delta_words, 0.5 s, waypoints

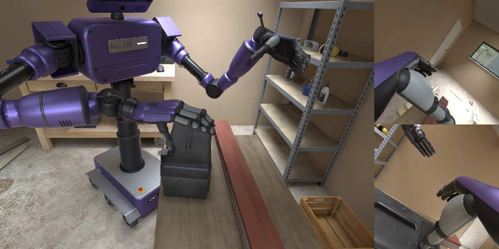R 21 471 728, 60 80 -5, 79 -61 -7, 168, tips 26 -15 217, 37 182 218, 7 183 219, -22 184 213, -49 181 180. L 390 200 940, -52 32 -79, -82 6 56, 168, tips 26 18 216, 37 -182 218, 7 -183 219, -22 -184 213, -49 -181 180. Camera 733, 1 49 87, 100 -2 0

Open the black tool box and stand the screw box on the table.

R left 25 down 2 away 1 tipright 2t501491498i500500500m500500500r500500500l500500500 L right 0
